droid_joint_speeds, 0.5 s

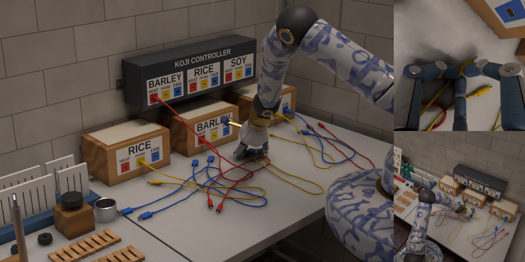R joints -24 54 -30 106 139 7 -42, 636 -56 805, 52 -23 -82, 1 -96 28, 8, tips 0 -9 132, 13 8 132, -9 7 132. Torso joints 533. Base. Camera -500 1107 1548, 70 -60 -38, -65 -76 -1

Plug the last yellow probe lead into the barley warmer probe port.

[0.00, 0.00, 0.00, 0.00, 0.00, 0.00, 0.00, 1.00, 0.000, 0.004, -0.002, -0.003, -0.001, -0.002, 0.007, -0.004, -0.005, 0.000, 0.000, 0.000, 0.000]
